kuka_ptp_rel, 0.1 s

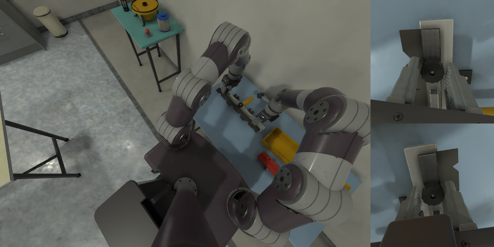R joints -20 34 22 83 0 41 117, 474 -34 84, -1 0 -100, -99 11 1, 37. L joints 4 36 22 80 0 42 -117, 513 223 83, 0 0 -100, 93 -38 0, 37. Torso joints 699. Base. Camera -17 43 730, 26 27 -93, 73 -69 0

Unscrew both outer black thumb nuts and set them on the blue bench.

R: GRIP(17.6)
L: GRIP(18.0)
